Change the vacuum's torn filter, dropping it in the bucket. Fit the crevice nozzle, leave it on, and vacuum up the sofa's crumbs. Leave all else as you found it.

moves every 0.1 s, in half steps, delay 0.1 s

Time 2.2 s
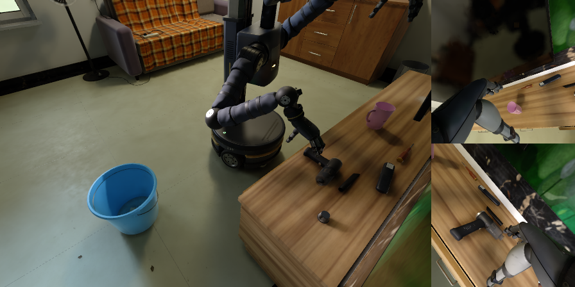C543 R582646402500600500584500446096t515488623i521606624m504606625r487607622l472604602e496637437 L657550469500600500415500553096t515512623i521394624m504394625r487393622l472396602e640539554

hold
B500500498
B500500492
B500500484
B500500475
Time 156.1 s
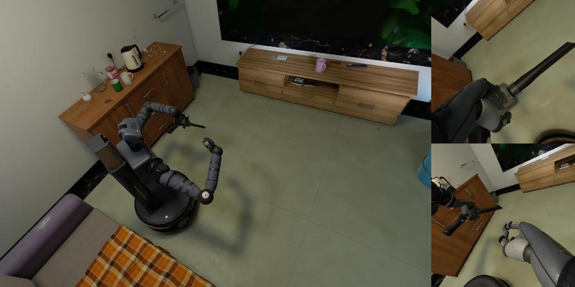C551 R431816504417549526539517591000t532578595i529610621m505540564r490537559l478537555e440804392 L393823566487596477457473414014t516472623i521438624m505447624r488442621l472429608e323786598

B500500484
B500500489
B500500492
hold
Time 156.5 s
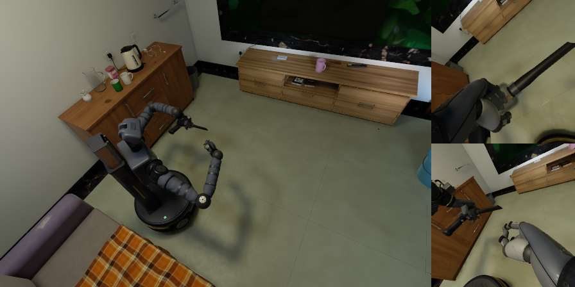C551 R433816499418549530543517589000t532578595i529610621m505540564r490537559l478537555e437804387 L398823562486596477453473416014t516472623i521438624m505447624r488442621l472429608e328786598

hold
hold
Re500500500 L488508519492486501500e475490507
L473520535484472502500e452494514
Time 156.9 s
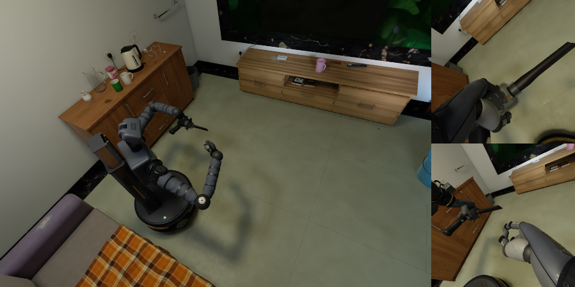C551 R433816498418549530543517589000t532578595i529610621m505540564r490537559l478537555e437804387 L398823562486596476453472416014t516472623i521438624m505447624r488442621l472429608e326785599

L468524542481468504500e448504515
L469524540481470504500
L471524539481470504500
L469524540483468504500
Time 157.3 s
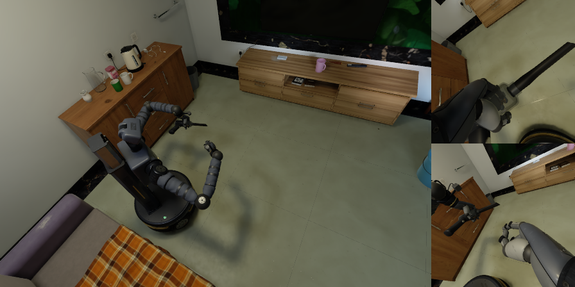C551 R433816498418549530543517589000t532578595i529610621m505540564r490537559l478537555e437804387 L391829571492591460475459412014t516472623i521438624m505447624r488442621l472429608e315788601

L469524540483468504500
L471524539481470504500
R500500498 L471526539481470504500
L469524540482468502500
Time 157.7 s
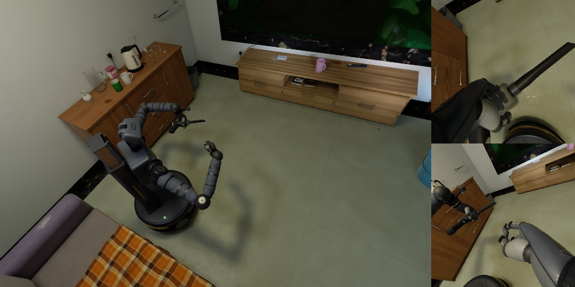C551 R433816498418549530543517589000t532578595i529610621m505540564r490537559l478537555e437804387 L385835579502585447497447415014t516472623i521438624m505447624r488442621l473429608e304791602

L467524540482468502500
L467524538483468504500
L469524538483468504500
L469524538481470504500
